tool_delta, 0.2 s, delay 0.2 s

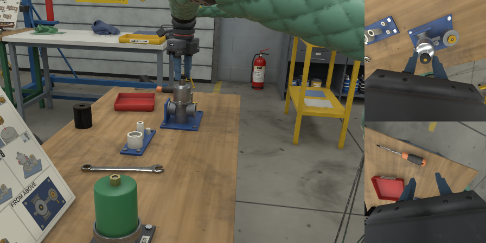R -5 306 1546, 0 100 0, 92 0 39, 50. L 8 295 1187, 0 100 0, 65 0 76, 37. Camera 467, 1 36 93, 100 -2 0

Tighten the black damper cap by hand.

R500500500 L501500500500500392500
